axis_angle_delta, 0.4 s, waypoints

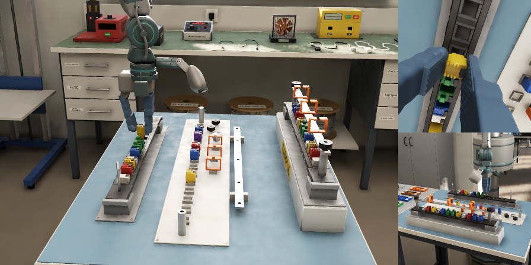R 486 214 77, 0 -1 -100, 98 18 0, 21. Base. Camera 875 -800 504, -22 90 -38, 97 24 1

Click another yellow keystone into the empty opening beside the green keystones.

position: -0.1 0.0 -0.7; rotation: 0.97 0.14 0.19 0.2; gripper: 0.0
base: 0.0 0.0 0.0
